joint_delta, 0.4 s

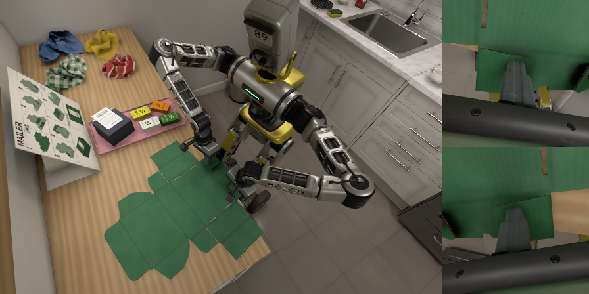R joints 113 15 -118 111 -75 47 87, 354 35 29, 0 27 -96, 0 -96 -27, 0. L joints 106 62 -113 125 -80 65 58, 354 183 30, -1 -27 -96, 0 -96 27, 0. Torso joints 358. Base. Camera 700 410 864, -43 -39 -81, -75 66 7

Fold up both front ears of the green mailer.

R553621522553562577420500 L595591492475573602397500 T497 B500500500
